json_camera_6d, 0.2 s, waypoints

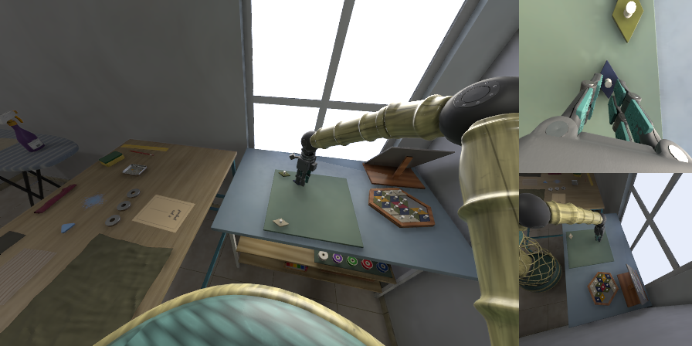R 220 35 902, -1 74 67, 70 -47 53, 23. Camera 669, 0 -75 -67
{"arm": {"position": [0.220, 0.035, 0.902], "rotation": [-0.715, -0.471, 0.517, 0.699, -0.474, 0.535], "gripper": 0.023}}

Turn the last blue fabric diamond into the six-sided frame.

{"arm": {"position": [0.221, 0.028, 0.895], "rotation": [-0.714, -0.471, 0.517, 0.700, -0.474, 0.535], "gripper": 0.000}}
